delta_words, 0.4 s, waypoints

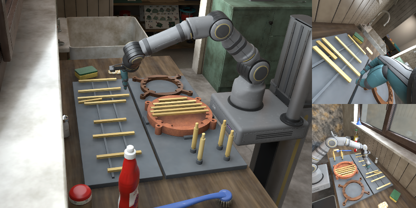R -83 668 1263, 0 100 2, -24 -2 97, 7, tips 13 25 105, 13 53 105, 5 36 62. Base. Camera 779, 3 51 86, 100 -6 0

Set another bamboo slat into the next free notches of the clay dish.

R left 85 down 38 away 36 tipnear 3 ccw 1 tipleft 9 close 1t500500500i500500500m500500500 B500500500
